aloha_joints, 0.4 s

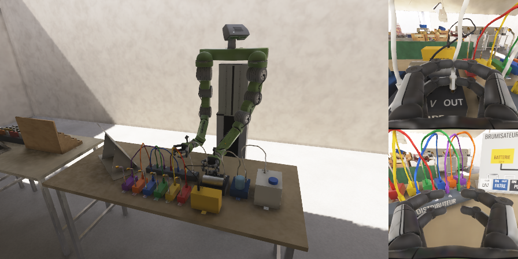R joints -7 -21 16 75 55 40 20, 546 -268 95, 91 -40 -6, -40 -92 1, 26, tips 18 -21 131, 18 21 131, -18 21 131, -18 -21 131. L joints -28 10 20 29 29 46 43, 672 5 99, 100 -5 2, -5 -100 0, 0, tips 19 8 129, 18 -7 132, -18 -12 130, -18 12 130. Torso joints 791. Base. Camera 1765 344 827, -86 -33 -38, -35 94 -3
[-0.485, 0.166, 0.351, 0.512, 0.504, 0.811, 0.758, 0.00, 0.019, 0.008, 0.129, 0.018, -0.007, 0.132, -0.018, -0.012, 0.130, -0.018, 0.012, 0.130, -0.130, -0.361, 0.279, 1.303, 0.963, 0.698, 0.356, 0.21, 0.018, -0.021, 0.131, 0.018, 0.021, 0.131, -0.018, 0.021, 0.131, -0.018, -0.021, 0.131, 0.791, 0.000, 0.000, 0.000]

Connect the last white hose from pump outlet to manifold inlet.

[-0.484, 0.247, 0.261, 0.461, 0.447, 0.860, 0.802, 0.00, 0.019, -0.010, 0.117, 0.018, 0.021, 0.107, -0.018, 0.016, 0.108, -0.018, -0.014, 0.109, -0.129, -0.357, 0.278, 1.299, 0.964, 0.696, 0.356, 0.21, 0.018, -0.021, 0.131, 0.018, 0.021, 0.131, -0.018, 0.021, 0.131, -0.018, -0.021, 0.131, 0.791, 0.000, 0.000, 0.000]
